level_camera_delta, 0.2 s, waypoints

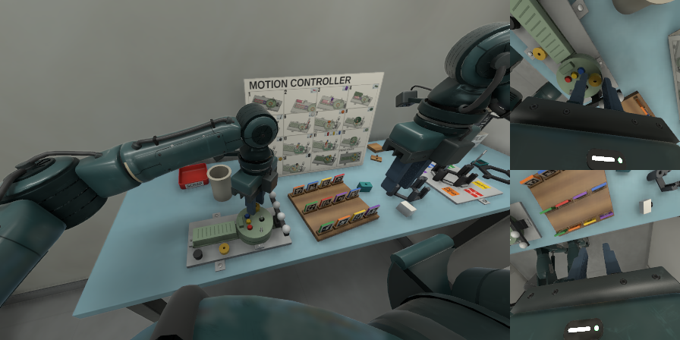R 277 238 244, 1 100 -1, 97 -1 23, 28. L 2 342 275, 0 100 -1, 55 1 84, 28. Base. Head -19 40. Camera 412, 0 64 76, 100 0 0

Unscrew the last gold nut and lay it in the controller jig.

R500500500 L500500500500559500500 B500500500
